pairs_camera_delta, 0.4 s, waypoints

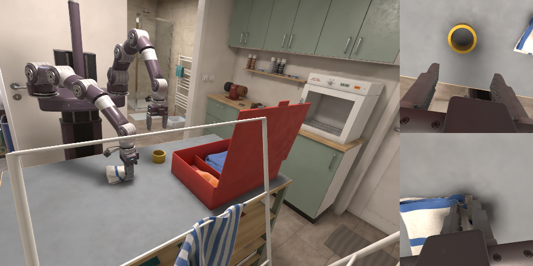R -339 200 974, -8 93 37, 62 34 -71, 20. L -232 -33 1093, -14 91 38, -78 14 -62, 80. Base. Camera 1462, 13 -92 -38

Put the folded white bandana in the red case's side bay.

R: position x=+10 y=+7 z=-11 rotation rx=-2.7 ry=+0.5 rz=-2.3 | base forward=+0 left=+0 turn_left=+0.0
